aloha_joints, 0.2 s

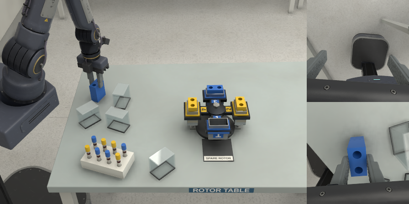R joints -3 26 -27 136 -28 14 7, 287 -289 76, 0 1 -100, -2 -100 -1, 30. L joints -20 15 -4 90 -18 82 19, 434 186 362, 0 0 -100, 0 -100 0, 110. Torso joints 564. Base. Camera -719 -1106 1015, 67 38 -64, 45 -89 -5
[-0.342, 0.256, -0.077, 1.567, -0.321, 1.424, 0.330, 1.00, -0.045, 0.457, -0.475, 2.382, -0.496, 0.244, 0.116, 0.27, 0.564, 0.000, 0.000, 0.000]

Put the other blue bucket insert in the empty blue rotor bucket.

[-0.342, 0.255, -0.077, 1.568, -0.321, 1.423, 0.330, 1.00, -0.049, 0.439, -0.474, 2.382, -0.493, 0.264, 0.116, 0.16, 0.564, 0.000, 0.000, 0.000]
